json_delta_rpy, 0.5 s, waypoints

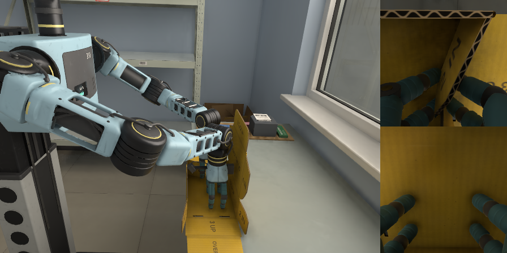R 511 -35 798, 3 0 -100, -2 100 0, 59, tips 18 -38 131, 19 38 131, -19 38 131, -19 -38 131. L 490 100 798, 4 0 -100, 0 100 0, 0, tips 18 5 130, 19 -9 130, -19 -5 130, -19 8 130. Base. Camera 411 -719 1331, 1 92 -38, 100 0 3

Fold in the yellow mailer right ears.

{"right": {"position": {"x": 0.1, "y": -14.1, "z": 40.7}, "rotation": {"roll": 2.3, "pitch": -1.4, "yaw": -0.7}, "grip": 0.66, "thumb": {"thumb_x": 0.0, "thumb_y": -5.5, "thumb_z": 0.0}, "index": {"index_x": 0.0, "index_y": 6.6, "index_z": -0.2}, "middle": {"middle_x": 0.0, "middle_y": 2.1, "middle_z": 0.0}, "ring": {"ring_x": 0.0, "ring_y": -2.0, "ring_z": 0.0}}, "left": {"position": {"x": 1.9, "y": 0.5, "z": -12.1}, "rotation": {"roll": 0.1, "pitch": -0.3, "yaw": 0.1}, "thumb": {"thumb_x": 0.9, "thumb_y": -13.9, "thumb_z": -7.0}, "index": {"index_x": 0.0, "index_y": 21.3, "index_z": -11.1}, "middle": {"middle_x": 0.0, "middle_y": 20.2, "middle_z": -12.0}, "ring": {"ring_x": 0.0, "ring_y": -20.4, "ring_z": -10.9}}, "base": {"forward": 0.1, "left": -0.1, "turn_left": 0.0}}
